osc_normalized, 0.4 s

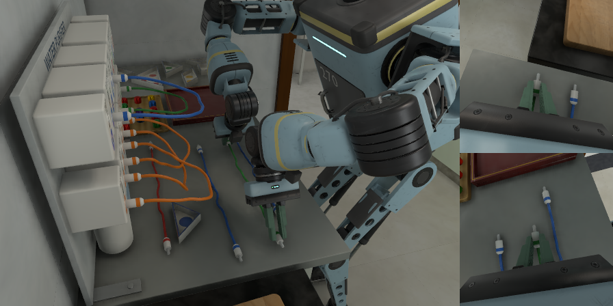R 404 -92 833, 1 -55 -84, -100 -1 -1, 13. L 401 311 834, 0 55 -84, 100 1 1, 13. Base. Camera 656 799 1409, -23 -80 -56, -96 27 1

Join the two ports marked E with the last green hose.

[0.068, -0.069, 0.143, 0.008, -0.042, 0.145, 1.00, 0.069, -0.089, 0.201, -0.008, -0.026, -0.157, 1.00, 0.000, 0.000, 0.000]
